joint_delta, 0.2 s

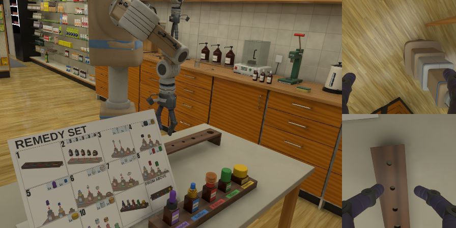R joints 61 88 -96 131 -63 -23 12, 174 -435 136, 1 0 -100, -42 91 0, 44, tips 0 -31 146, 0 30 146. L joints -26 146 35 115 -60 40 -114, 342 324 418, 0 0 -100, 0 -100 0, 126, tips 0 75 146, 0 -74 147. Torso joints 687. Base. Camera -18 -1416 547, 20 92 -33, 98 -19 6

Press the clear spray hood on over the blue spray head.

R500499500496500502498501t500500500i500500500 L498502501497501500501500 B471536441
